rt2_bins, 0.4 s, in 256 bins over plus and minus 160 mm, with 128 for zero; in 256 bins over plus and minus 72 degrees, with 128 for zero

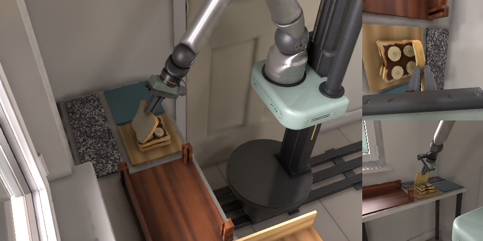R 586 47 149, 59 7 -81, 80 8 59, 6. Base. Camera 840 1005 1118, -25 -65 -72, -93 36 -1

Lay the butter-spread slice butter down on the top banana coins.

0 100 124 100 129 118 128 237 128 128 128
